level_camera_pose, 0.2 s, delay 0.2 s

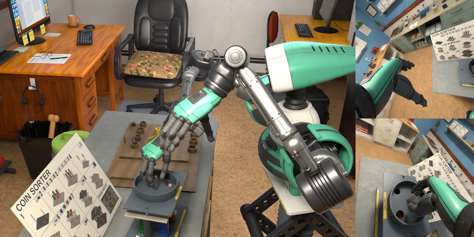R -60 774 1118, -4 100 -8, -74 -8 -66, 30, tips 15 25 124, 23 70 126, 6 69 125, -10 40 63, -21 39 58. L 28 496 862, 0 100 1, 93 0 37, 96, tips 15 12 123, 21 -106 124, 4 -106 125, -13 -107 122, -28 -104 102. Base. Camera 977, 0 45 89, 100 -1 0
R485694530496600492426492434030t500500500i500500500m500500500r500500500l500500500 L507624466500600501593500537096t500500500i500500500m500500500r500500500l500500500 B500500500

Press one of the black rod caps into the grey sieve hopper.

R485691529496600492426492434030t500500501i500499500r500500502l500500501
